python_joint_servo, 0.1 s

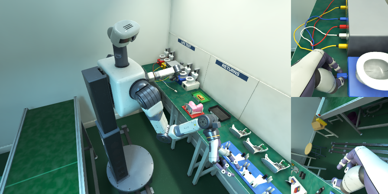R joints 16 3 55 132 -55 -90 128, 211 -652 251, 27 -92 -28, -88 -12 -46, 12, tips 15 28 124, 15 66 125, 6 43 74, -10 41 66, -22 39 59. L joints 46 5 -26 57 -11 -89 129, 724 233 44, 51 -13 -85, 16 -96 24, 0, tips 13 -38 123, 16 -60 125, 6 -45 63, -10 -43 56, -22 -42 51. Torso joints 722. Base. Camera -254 -710 894, 42 66 -63, 84 -55 -2
right.servo_j([0.280, 0.052, 0.954, 2.295, -0.952, -1.569, 2.228])
right.gripper.move(0.012)
right.move_thumb(0.015, 0.028, 0.124)
right.move_index(0.015, 0.066, 0.125)
right.move_middle(0.006, 0.043, 0.074)
right.move_ring(-0.010, 0.041, 0.066)
right.move_little(-0.022, 0.039, 0.059)
left.servo_j([0.798, 0.093, -0.450, 1.001, -0.199, -1.549, 2.248])
left.gripper.move(0.000)
left.move_thumb(0.013, -0.038, 0.123)
left.move_index(0.016, -0.060, 0.125)
left.move_middle(0.006, -0.045, 0.063)
left.move_ring(-0.010, -0.043, 0.056)
left.move_little(-0.022, -0.042, 0.051)
torso.move(0.722)
base.move(0.000, 0.000, 0.000)

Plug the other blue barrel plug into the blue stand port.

right.servo_j([0.282, 0.053, 0.948, 2.287, -0.959, -1.568, 2.232])
right.move_ring(-0.010, 0.041, 0.065)
right.move_little(-0.021, 0.039, 0.060)
left.servo_j([0.850, 0.058, -0.449, 0.892, -0.212, -1.526, 2.281])
left.move_thumb(0.023, -0.069, 0.108)
left.move_index(0.022, -0.027, 0.108)
left.move_little(-0.021, -0.041, 0.051)
base.move(0.000, 0.000, -0.001)
